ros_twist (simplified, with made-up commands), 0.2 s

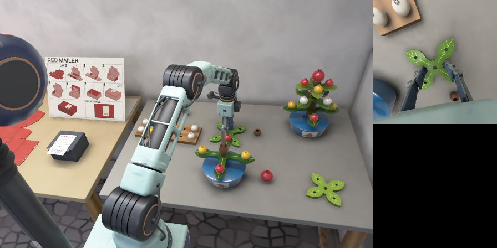R 644 -163 21, 0 -1 -100, 98 -17 1, 58. Base. Camera -312 -261 890, 73 22 -64, 20 -97 -10

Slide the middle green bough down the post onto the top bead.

twist: {linear: {x: 0.000, y: 0.000, z: 0.100}, angular: {x: 0.00, y: 0.00, z: 0.00}}
gripper: {position: 0.049}
cmd_vel: {linear: {x: 0.000, y: 0.000}, angular: {z: 0.00}}
